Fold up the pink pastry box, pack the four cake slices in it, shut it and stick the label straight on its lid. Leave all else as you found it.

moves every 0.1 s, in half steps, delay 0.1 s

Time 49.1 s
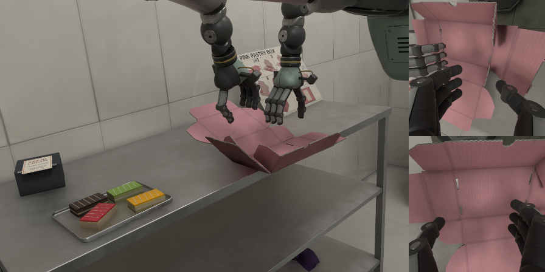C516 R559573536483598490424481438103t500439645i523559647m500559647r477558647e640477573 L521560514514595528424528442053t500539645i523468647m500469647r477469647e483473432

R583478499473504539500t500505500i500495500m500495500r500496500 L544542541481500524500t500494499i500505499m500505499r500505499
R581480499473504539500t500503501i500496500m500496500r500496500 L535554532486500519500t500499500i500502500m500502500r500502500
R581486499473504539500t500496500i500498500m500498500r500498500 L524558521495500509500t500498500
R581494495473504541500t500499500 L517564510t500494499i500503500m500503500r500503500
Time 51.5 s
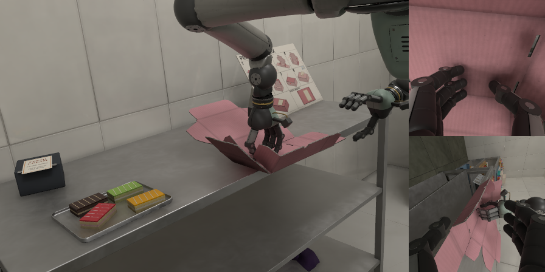C516 R601581527414531459472405486089t500446645i523553647m500553647r477553647e713498552 L533596526497599515421506439035t500529643i523471645m500476646r477476646e496492463

R492500497 Lt500496500r500499500
R471504491 Lt500494500r500501500
R448508482 Lt500492500i500505501m500502500r500502500
R438510477 Lt500491499i500506500
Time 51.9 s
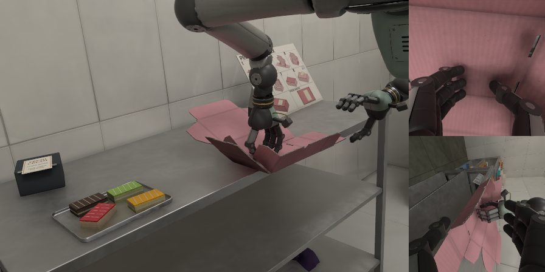C516 R595582525414531459473405486089t500446645i523553647m500553647r477553647e708500555 L534596526497599515421506439036t500529643i523471645m500475646r477476646e496492463

R440506481498500498500
R453492503500500496500 Lt500492499i500506500
R463478524502500496500 Lt500494500i500505500
R470472533 Lt500495500m500499500r500499500
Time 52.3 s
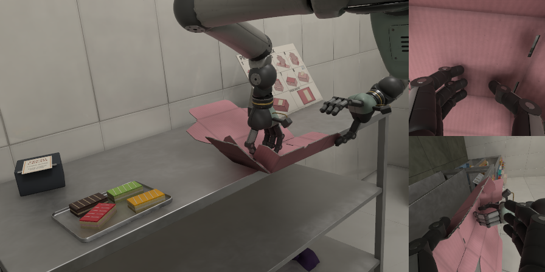C516 R584580527415533459470405486090t500445645i523553647m500553647r477553647e702503560 L533596526497599515421507439034t500529643i523471645m500477646r477477646e496492462

R468470535
R461472524498498504500 Lt500496500m500498500
R453474511495496511500 Lr500499500
R451482492490492521500t500501500
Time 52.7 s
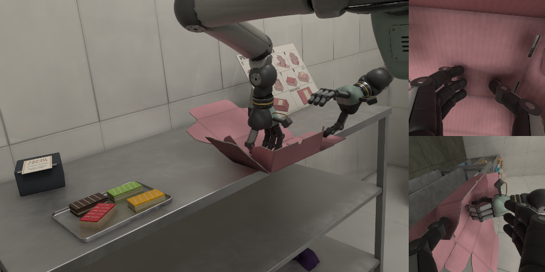C516 R577575531414529457474404488091t500444645i523553647m500553647r477553647e698503562 L533596526497599515421506439036t500529643i523471645m500475646r477476646e496492463

R454490477487486525500 Lt500495500
R466500464487482523500t500502500 Lt500494500m500501500
R478508459490480517500 Lr500501500
R487514456493482511500t500502500 Lt500493500
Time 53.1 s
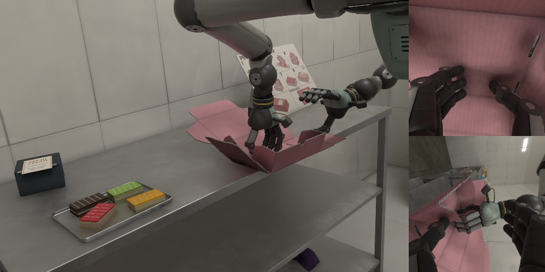C516 R569574524417511445491401494090t500445645i523553647m500553647r477553647e687511566 L533596526497599515421506439036t500529643i523471645m500476646r477475646e496492463

R490514461495486508500t500502500
R494510477 Lt500494500
R499504492500498500500
R500500498
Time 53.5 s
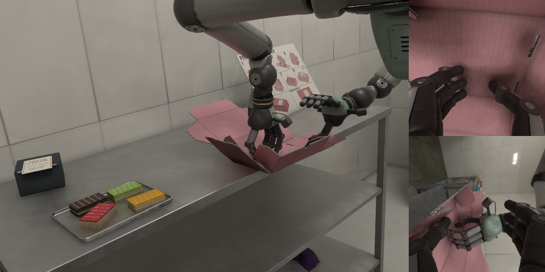C516 R568576519421507439494400496089t500447645i523553647m500553647r477553647e682515566 L533596526497599515421506439035t500528643i523471645m500476646r477476646e496492463

Lt500495500
Rt500499500
Lr500499500
hold
hold
R500502500t500498500
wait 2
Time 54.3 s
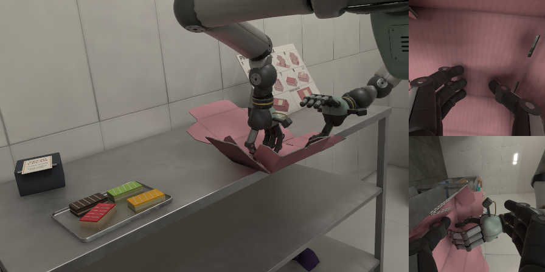C516 R568576519421507439494400496089t500446645i523553647m500553647r477553647e682515566 L533596526497599515421506439035t500529643i523471645m500476646r477475646e496492463

hold
hold
R500498504t500498499
R505488529502508496500
R514480554507514495500
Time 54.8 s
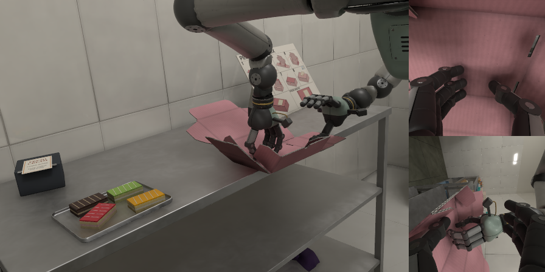C516 R569576520421507440494400496090t500445645i523553647m500553647r477553647e684513566 L533596526497599515421506439035t500528643i523471645m500476646r477475646e496492463

R536484556511510493500
R553492552519500496500t500500501
R543506565528492499500t500501501
R520516587534486500500
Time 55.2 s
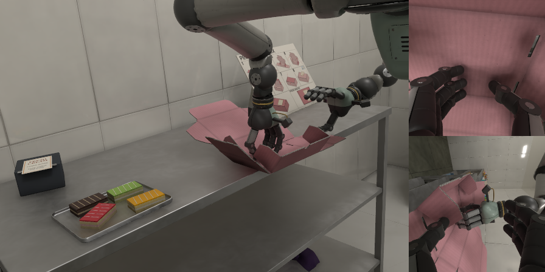C516 R577574533418517445490402484091t500444645i523553647m500553647r477553647e694505564 L533596526497599515421506439035t500529643i523471645m500476646r477475646e496492463

R501522599536484502500
R489526601536484504500
R470528585528488505500e435502527
R452530571517492506500
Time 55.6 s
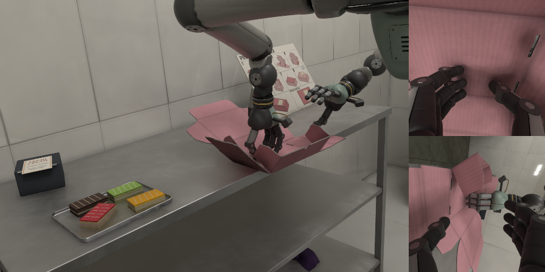C516 R577579554424530442496409459090t500445645i523553647m500553647r477553647e685503568 L533596526497599515421506439035t500529643i523471645m500476646r477475646e496492463

R441532562513494508500
R440532552511496507500
R445520522508498505500
R453508489
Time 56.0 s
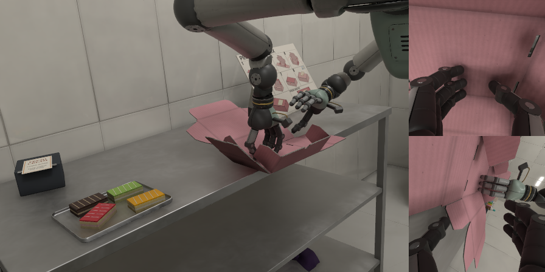C516 R565586567425531441503413450090t500445645i523553647m500553647r477553647e669510571 L533596526497599515421506439035t500529643i523471645m500476646r477475646e496492463

R467492470500502498500
R484480466496504496500
R497466470492504497500
R503458470488504497500
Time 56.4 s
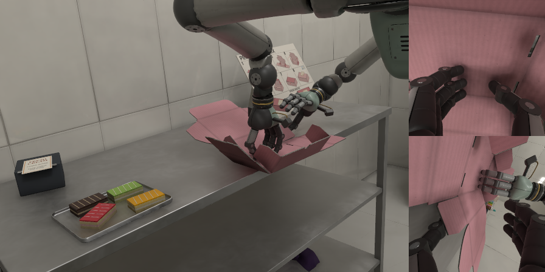C516 R559584561425531442502412452090t500445645i523553647m500553647r477553647e670509571 L533596526497599515421506439035t500529643i523471645m500476646r477475646e496492463

R493456469482504496500
R479462468476506497500t500502500
R465472468474504499500
R457484469477502504500t500503500e474526499
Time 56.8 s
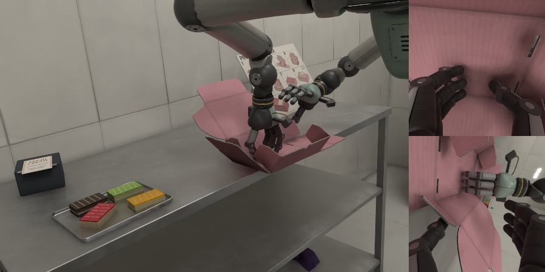C516 R557575555423524441497406465092t500443645i523553647m500553647r477553647e673509571 L533596526497599515421506439035t500529643i523471645m500476646r477475646e496492463

R452500477485502508500e462534498
R452512481490500513500t500504500
R457522489496500514500t500503500
R464526496503500510500t500502500
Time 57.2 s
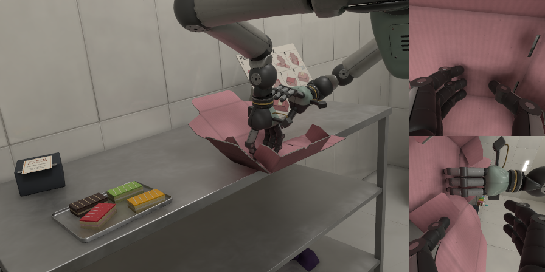C516 R547575550422513439504403475089t500446645i523553647m500553647r477553647e664517570 L533596526497599515421506439035t500529643i523471645m500476646r477475646e496492463

R480518498503500506500
hold
Rt500499500
R502496500
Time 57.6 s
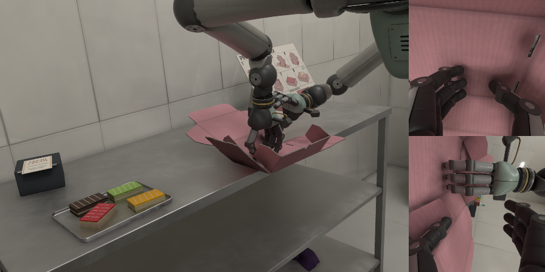C516 R544578550421511439507404473087t500448645i523553647m500553647r477553647e662520569 L533596526497599515421506439035t500529643i523471645m500476646r477475646e496492463

R522482504499500494500t500498500
R541468509497500490500t500498500
R550472518499500492500t500497500
R551482526503500494500t500498500
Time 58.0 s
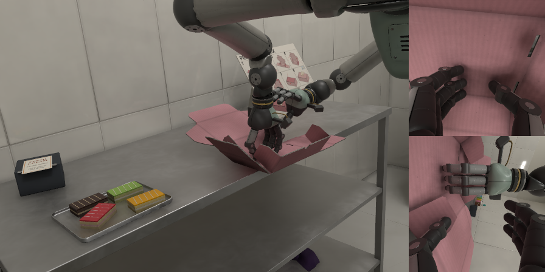C516 R550574551422514439503403474088t500447645i523553647m500553647r477553647e670514570 L533596526497599515421507439035t500528643i523471645m500476646r477475646e496492463

R549490532504500496500
R545492531506498499500
R526496519
hold
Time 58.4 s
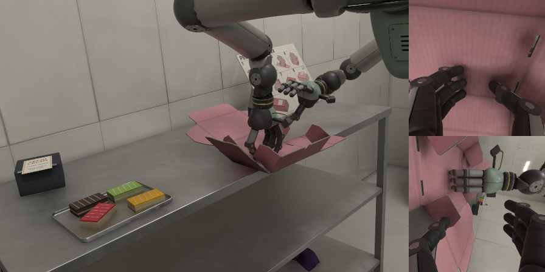C516 R560572558422518440501404471090t500445645i523553647m500553647r477553647e676509570 L533596526497599515421506439035t500529643i523471645m500476646r477475646e496492463

R498500500500500500500
R498500498
hold
R506500505t500498500i500502500m500502500r500502500
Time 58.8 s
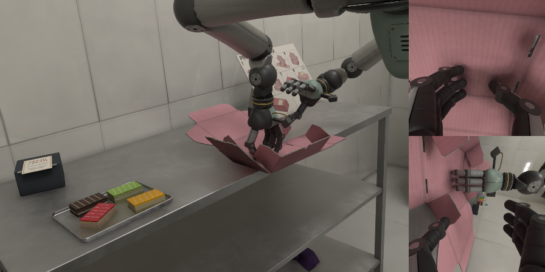C516 R560572558422518440501404471090t500445645i523553647m500553647r477553647e676509570 L533596526497599515421506439035t500529643i523471645m500476646r477475646e496492463

R524496523t500495500i500506500m500506500r500505500
R542492539496500498500t500491500i500509500m500509500r500508500
R541494543485502490500t500489500i500511500m500511500r500510500
R530498540470506481500t500487500i500511500m500511500r500511500
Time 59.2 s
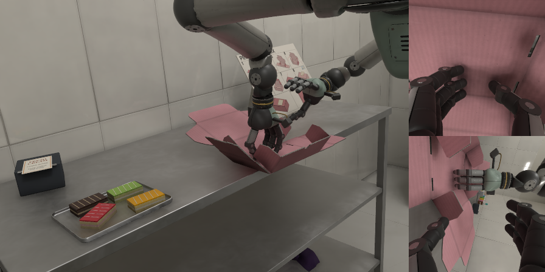C516 R567571564422517440499404473102t500440645i523559647m500559647r477559647e680508569 L533596526497599515421506439035t500529643i523471645m500476646r477475646e496492463

R513502528445508466500i500511500m500509501r500512500
R502506518425512453500t500491500i500508500m500508500r500509500
R495508511417512448500t500495500m500505500
R493508511417514448500t500496500
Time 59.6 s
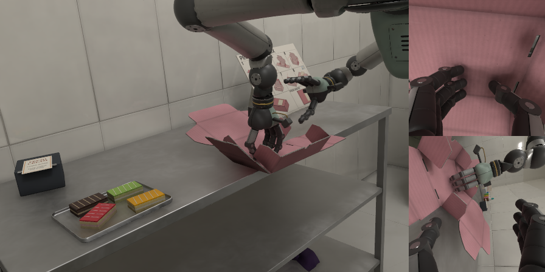C516 R570572570422512439471406518126t500428645i523572647m500571647r477573647e679515567 L533596526497599515421506439035t500529643i523471645m500476646r477475646e496492463

R491508511417514448500e491530493
R491508511415514448500e493530491
R491508511417512448500e493534489
R491510511415512446500
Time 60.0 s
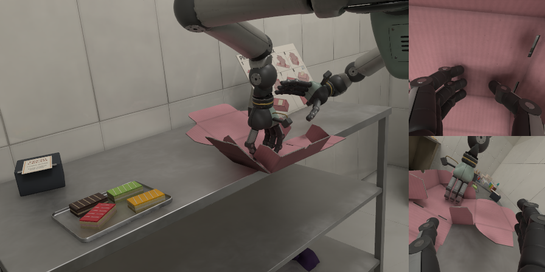C516 R568573573419505441446452570126t500425645i523573647m500573647r477573647e678522565 L533596526497599515421506439035t500529643i523471645m500476646r477475646e496492463

R489508511418510444500
R489508511420506443500
R489508511418504443500
R490508513418506443500
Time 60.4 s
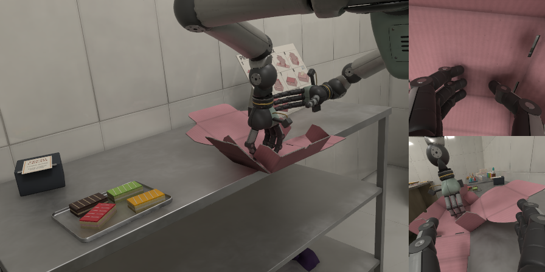C516 R566575576418505443446527580126t500425645i523573647m500573647r477573647e675526564 L533596526497599515421506439035t500529643i523471645m500476646r477475646e496492463

R489508513420506443500e460522498
R489508513420506445500e440526497
R489508511420506445500e421522501
R491506507425504449500e421508505
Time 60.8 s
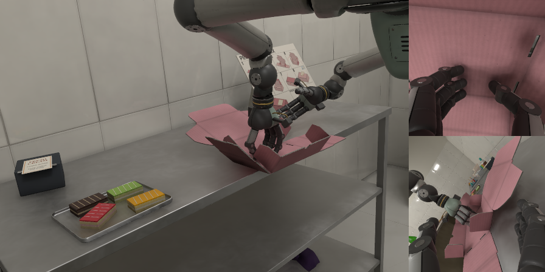C516 R564577579417505444475585546126t500425645i523573647m500573647r477573647e663532563 L533596526497599515421506439035t500529643i523471645m500476646r477475646e496492463

R494502501455500469500e449498506
hold
hold
hold
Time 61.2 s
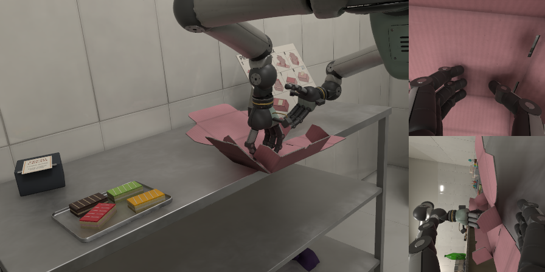C516 R563578580418506443493598520126t500425645i523573647m500573647r477573647e657532564 L533596526497599515421506439035t500529643i523471645m500476646r477475646e496492463

hold
R494500495
R476502479
R456506463502500500500
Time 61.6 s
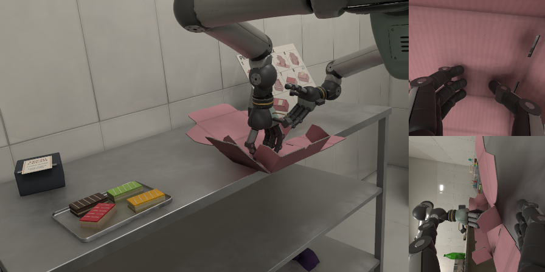C516 R561578578418506443493598521126t500425645i523573647m500573647r477573647e657533563 L533596526497599515421506439035t500529643i523471645m500476646r477475646e496492463

R447506456502500502500
R445504456502500502500
R452504462
R459502469
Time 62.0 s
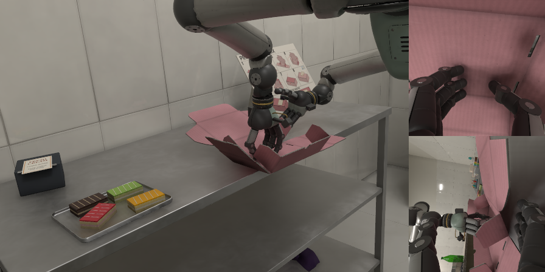C516 R550579569418506443492597522126t500425645i523573647m500573647r477573647e655540558 L533596526497599515421507439035t500528643i523471645m500476646r477475646e496492463

R463500472
R469498470504500502500t500498499i500502499m500502499r500502499
R492492461518494518500t500495497i500506497m500505497r500505497e504516486
R519486458534488534500t500498499i500502499m500502499r500502499
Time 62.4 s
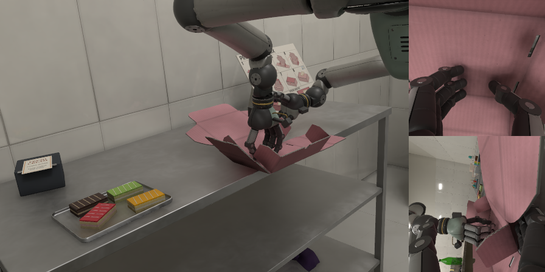C516 R544578562419505442486595528126t500424644i523575646m500575646r477575646e654544555 L533596526497599515421507439035t500528643i523471645m500476646r477475646e496492463

R533490459538484538500t500496498i500504498m500504498r500504498
R533496461536482536500t500499500i500501500m500501500r500501500
R532502465532480534500t500496498i500504498m500504498r500504498
R532508467530476534500t500499500i500500501m500501500r500500499
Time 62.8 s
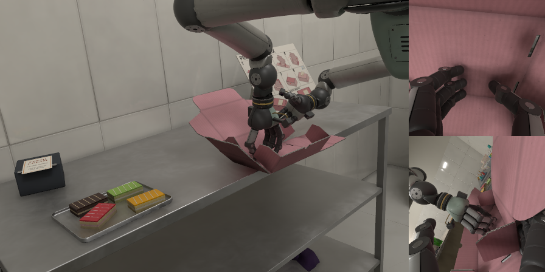C516 R552577553427500432456576547126t500421643i523578644m500578645r477578645e657542557 L533596526497599515421506439035t500529643i523471645m500476646r477475646e496492463

R531512471533474532500t500497498i500503498m500503498r500503498
R531514473535474530500t500500499i500499500m500500499r500501500
R531518473533476528500t500497498i500503498m500503498r500504498
R529522473533480526500t500499500i500501500m500501500r500501500
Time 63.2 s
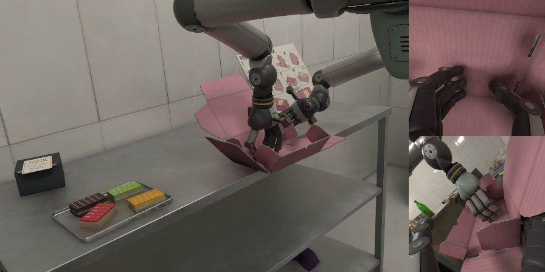C516 R559581547440502420431550552126t500419642i523580643m500579643r477581643e652532563 L533596526497599515421506439035t500528643i523471645m500476646r477475646e496492463

R525526475534482524500t500495498i500505497m500504498r500503498
R523528478534482524500t500493495i500508494m500506495r500506495
R518528484532488524500t500491493i500509493m500510493r500509492
R514530485532492522500t500489491i500510492m500513490r500513489
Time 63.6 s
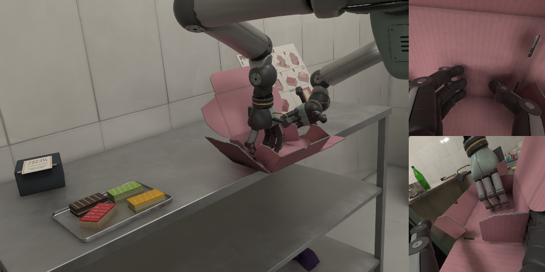C516 R565588543449514415417519553126t500412637i523590637m500588637r477589637e653528566 L533596526497599515421507439035t500528643i523471645m500476646r477475646e496492463

R511532489532494520500t500487490i500511493m500515489r500513491
R509530493530496519500t500487489i500511493m500513491r500511493
R505518494519498512500i500510493m500509494r500510494
Ri500509493m500506496
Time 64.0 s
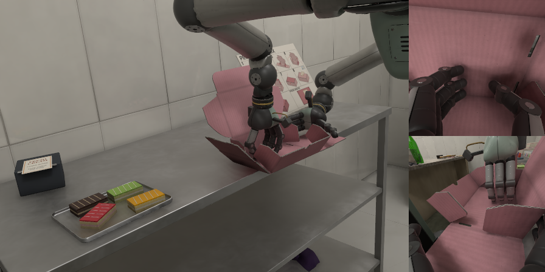C516 R567593541449522417415500552126t500400628i523601630m500599631r477598631e657528566 L533596526497599515421506439035t500528643i523471645m500476646r477475646e496492463

hold
hold
hold
Ri500501499
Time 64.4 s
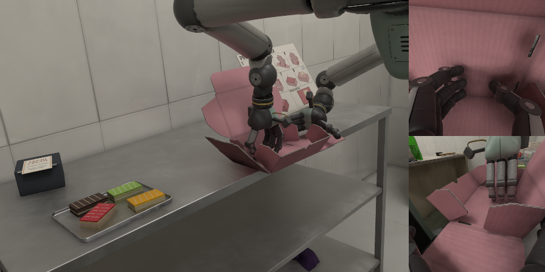C516 R567593541449522417415500552126t500398625i523606625m500601630r477601629e657528566 L533596526497599515421507439035t500528643i523471645m500476646r477475646e496492463

R497502494502504500500i500499500
R492510479506518503500i500499501
R487514468509532505500i500499501
R483508470510538503500e595536458
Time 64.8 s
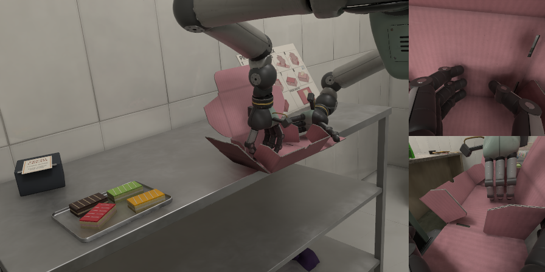C516 R565595538439524425422496563126t500398625i523605626m500601629r477601629e669534561 L533596526497599515421506439035t500528643i523471645m500476646r477475646e496492463

R478500477504536498500i500498501
R475496485500530496500i500497502
R477494489498522496500t500502502i500497502m500497502r500497502
R485492494496514496500i500499501m500499501r500499501
